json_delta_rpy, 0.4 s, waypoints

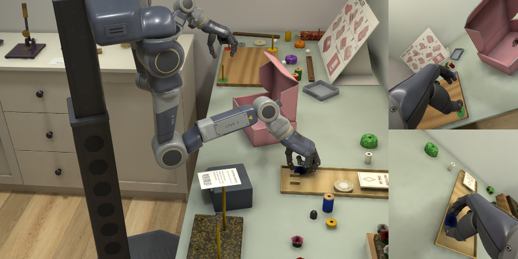R 482 -256 23, 0 0 -100, 88 -47 0, 34, tips 15 22 124, 23 72 125, 6 72 125, -10 40 66, -22 39 59. L 426 316 173, 13 -4 -99, -94 30 -14, 50, tips 15 -14 124, 24 -79 125, 6 -79 126, -10 -40 66, -22 -39 60. Base. Camera -138 -1388 978, 21 82 -54, 96 -27 -4

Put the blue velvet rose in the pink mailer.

{"right": {"position": {"x": 0.0, "y": 0.0, "z": 0.2}, "rotation": {"roll": -0.1, "pitch": 0.1, "yaw": 0.0}, "grip": 0.23, "thumb": {"thumb_x": 0.0, "thumb_y": 6.7, "thumb_z": -0.9}, "index": {"index_x": 0.1, "index_y": -5.5, "index_z": -0.9}, "middle": {"middle_x": 0.0, "middle_y": -4.5, "middle_z": -0.9}, "ring": {"ring_x": 0.0, "ring_y": 0.0, "ring_z": -3.0}, "little": {"little_x": 1.0, "little_y": 1.0, "little_z": -2.0}}, "left": {"position": {"x": -0.1, "y": -0.2, "z": 0.1}, "thumb": {"thumb_x": 0.1, "thumb_y": 0.0, "thumb_z": 0.0}, "index": {"index_x": 0.2, "index_y": 0.1, "index_z": -0.4}, "ring": {"ring_x": -0.1, "ring_y": 0.3, "ring_z": -0.1}, "little": {"little_x": -0.1, "little_y": -0.2, "little_z": -0.7}}}
